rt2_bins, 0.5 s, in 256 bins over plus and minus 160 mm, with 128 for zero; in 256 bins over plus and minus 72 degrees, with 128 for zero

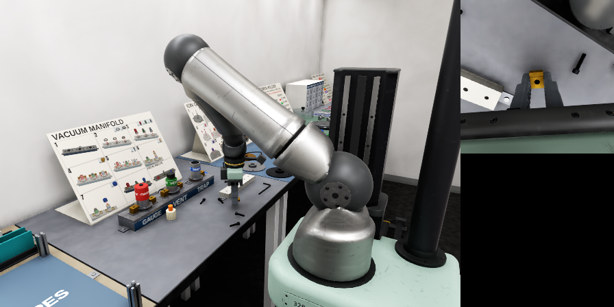R -214 -373 25, 0 0 -100, 83 55 0, 17. Base. Camera 582 109 494, -81 -50 -31, -53 85 -1

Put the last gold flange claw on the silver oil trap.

0 128 87 180 128 128 154 254 128 128 128
